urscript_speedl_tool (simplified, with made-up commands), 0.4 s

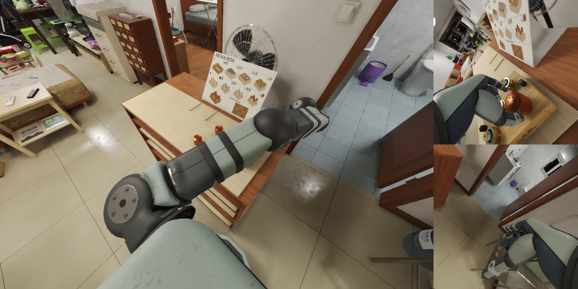R 534 330 -174, 1 100 0, 71 -1 70, 81, tips 13 -10 103, 18 89 104, 3 90 105, -11 90 102. L 228 481 470, 1 100 1, 72 0 -69, 36, tips 13 -6 104, 13 -73 105, 5 -37 62, -8 -34 55. Base. Head 43 52. Camera 617, 0 79 62, 100 0 0

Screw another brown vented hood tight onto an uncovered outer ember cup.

right: speedl(in_tool([0.000, -0.002, -0.001, 0.00, 0.00, 0.00]), a=5)
right: rq_move(0)
right: set_thumb([0.000, 0.000, 0.000])
right: set_index([0.000, 0.000, 0.000])
right: set_middle([0.000, 0.000, 0.000])
right: set_ring([0.000, 0.000, 0.000])
left: speedl(in_tool([-0.001, 0.000, 0.004, 0.00, 0.00, 0.00]), a=5)
left: rq_move(153)
left: set_thumb([0.000, -0.009, 0.000])
left: set_index([0.000, 0.008, 0.000])
left: set_middle([0.000, 0.000, 0.000])
left: set_ring([0.000, 0.000, 0.000])
set_base([0.000, 0.000, 0.000])
set_head([0.00, 0.00])
